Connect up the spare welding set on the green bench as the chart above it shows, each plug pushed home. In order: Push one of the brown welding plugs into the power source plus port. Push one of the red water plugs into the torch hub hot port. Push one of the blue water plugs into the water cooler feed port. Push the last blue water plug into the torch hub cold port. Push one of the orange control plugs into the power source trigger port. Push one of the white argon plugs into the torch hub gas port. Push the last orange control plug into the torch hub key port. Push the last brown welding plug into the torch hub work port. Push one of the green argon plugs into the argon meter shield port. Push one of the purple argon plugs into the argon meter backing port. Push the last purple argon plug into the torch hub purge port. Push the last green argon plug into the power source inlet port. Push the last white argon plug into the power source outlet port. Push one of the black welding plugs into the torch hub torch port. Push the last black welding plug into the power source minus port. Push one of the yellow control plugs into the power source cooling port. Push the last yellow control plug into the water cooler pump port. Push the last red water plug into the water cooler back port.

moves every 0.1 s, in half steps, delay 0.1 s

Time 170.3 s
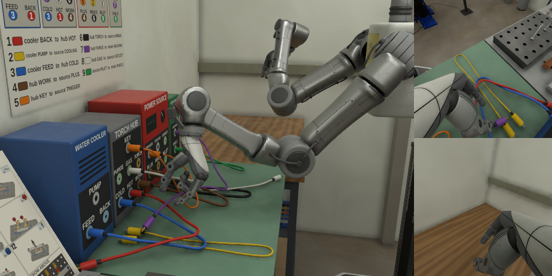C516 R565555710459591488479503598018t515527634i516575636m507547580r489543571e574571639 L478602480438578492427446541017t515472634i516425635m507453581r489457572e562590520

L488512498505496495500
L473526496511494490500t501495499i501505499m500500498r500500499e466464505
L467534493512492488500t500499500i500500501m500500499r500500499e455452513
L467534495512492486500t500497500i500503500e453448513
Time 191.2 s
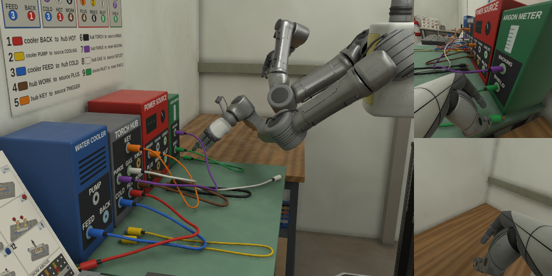C516 R566555711459591488479503598018t515527634i516575636m507547580r489543571e574571639 L487617624438575521530498595010t516468634i516430636m507453580r489457571e561578559

L468534503e484470516
L483532494e493486509
L493528491e499496504
L499520492e498498502
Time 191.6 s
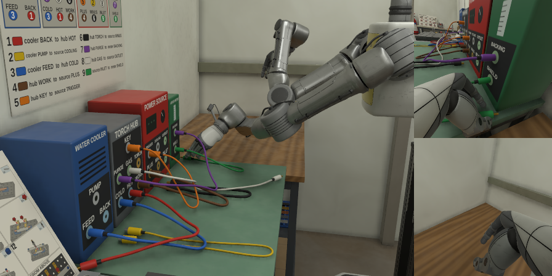C516 R566555710459591488479503598018t515527634i516575636m507547580r489543571e574571639 L483624624439576522531497595010t516468634i516430636m507453580r489457571e559574560

L499508494t500499500e498496502
L501502496e498498502
hold
Li499499499
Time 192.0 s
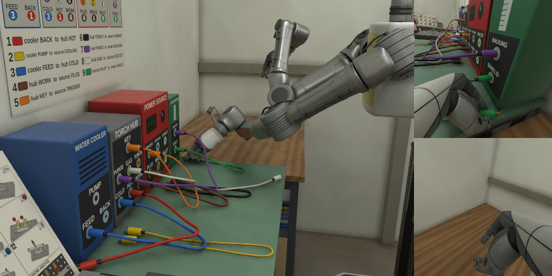C516 R566555710459591488479503598018t515527634i516575636m507547580r489543571e574572639 L482625624439576522531497595009t516467634i517431636m507453580r489457571e559574560

hold
Lt500498500i500504500
Lt501496501i500502501
Lt501496500
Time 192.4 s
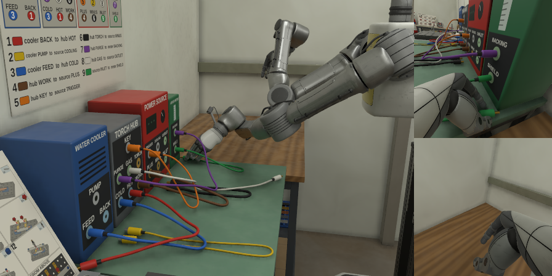C516 R566555710459591488479503598018t515527634i516575636m507547580r489543571e574572639 L482625624439576522531497595007t516466634i517432636m507453580r489457571e559574560

Lt501496500i500505500
Lt501495500i500506500
Li501507499
Lt501493498i501510497
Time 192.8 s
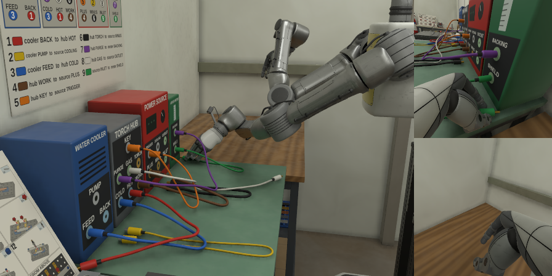C516 R566555710459591488479503598018t515527634i516575636m507547580r489543571e574572639 L482625624439576522531497595002t516462635i517434637m507453580r489457571e559574560

Lt504478491i504525489m500500497r500500497
Lt508464482i507537480
Lt509461479i508540477m500500496r500500497
Lt505460479i507540477m500500497r500500497
